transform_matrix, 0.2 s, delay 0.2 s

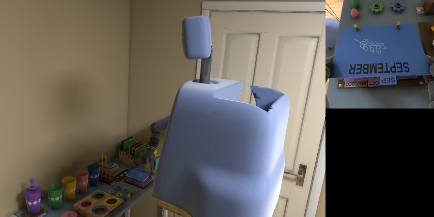R 685 -546 48, -3 64 -77, 99 -6 -8, 146, tips 0 -84 175, 15 75 177, -15 93 176. Base. Camera -346 992 1034, 48 -84 -26, -86 -51 6
matrix: 0.099 0.995 -0.027 0.685 0.768 -0.059 0.637 -0.546 0.632 -0.084 -0.770 0.048; gripper: 0.146; thumb: 0.000 -0.084 0.175; index: 0.015 0.075 0.177; middle: -0.015 0.093 0.176
base: 0.000 0.000 0.000

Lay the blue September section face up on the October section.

matrix: 0.098 0.995 -0.027 0.685 0.768 -0.059 0.638 -0.546 0.633 -0.083 -0.770 0.058; gripper: 0.152; thumb: 0.000 -0.089 0.176; index: 0.015 0.080 0.176; middle: -0.015 0.099 0.173
